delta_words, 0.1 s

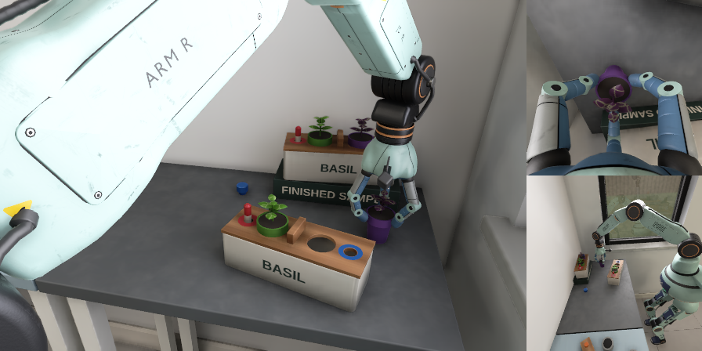R 214 401 592, 0 100 0, -63 0 77, 48, tips 0 -33 146, 27 16 146, -28 15 146. Base. Camera 1261, -1 48 88, 100 1 0

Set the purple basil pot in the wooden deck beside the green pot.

R left 1 up 13 near 1 close 15t500508498i489494496m513494496
